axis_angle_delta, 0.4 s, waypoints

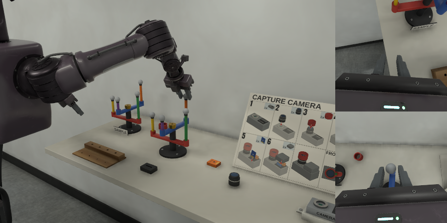R 702 -220 1080, 57 7 -82, 12 -99 0, 32. L 524 285 964, 51 -15 -85, -28 -96 0, 25. Base. Camera -416 -997 1483, 74 58 -33, 61 -79 -3

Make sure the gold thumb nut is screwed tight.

right position: -0.5 -0.1 0.2; rotation: -0.07 0.58 -0.81 2.1; gripper: 3.7
left position: 0.0 0.0 0.0
base: 0.0 0.0 0.0
